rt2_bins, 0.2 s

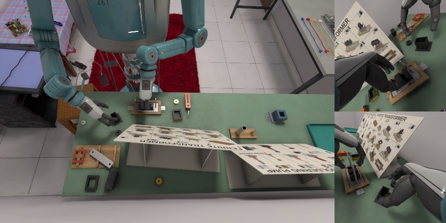R 407 -64 881, -26 39 -88, 84 54 0, 63, tips 15 8 124, 21 86 126, 4 86 125. L 342 94 875, 0 0 -100, -100 0 0, 37, tips 16 -20 124, 24 -73 125, 6 -72 125. Base. Camera 713 150 1558, -42 6 -90, 2 100 6

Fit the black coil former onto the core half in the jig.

0 129 132 128 128 128 128 106 128 128 128 128 127 128 128 125 128 128 128 152 127 128 127 129 128 129 128 128 127 128 128 126 128 128 128 128
